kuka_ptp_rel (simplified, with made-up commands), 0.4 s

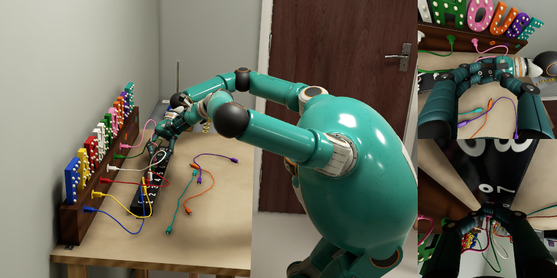R joints 106 65 -79 89 121 -40 -145, 631 -67 906, 26 69 -67, -96 13 -23, 0, tips 0 -9 144, 12 -3 142, -12 16 149. L joints 136 56 -90 118 -126 55 15, 566 -49 1047, 71 -44 -55, -28 -89 35, 22, tips 0 20 145, 12 -19 147, -12 -19 147. Torso joints 385. Base. Camera 307 1719 1744, 7 -92 -39, -100 -9 3

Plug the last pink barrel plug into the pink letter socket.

R: PTP_REL {A1 1.15, A2 0.43, A3 -2.02, A4 0.57, A5 1.31, A6 1.11, A7 -0.57}
R: GRIP(19.6)
R: SET_thumb({thumb_x 0.0, thumb_y -9.4, thumb_z 0.9})
R: SET_index({index_x 0.0, index_y 17.7, index_z 3.7})
R: SET_middle({middle_x 0.0, middle_y 6.6, middle_z -1.6})
L: PTP_REL {A1 -0.06, A2 -0.01, A3 -0.01, A4 0.02, A5 -0.06, A6 0.00, A7 0.05}
L: GRIP(22.8)
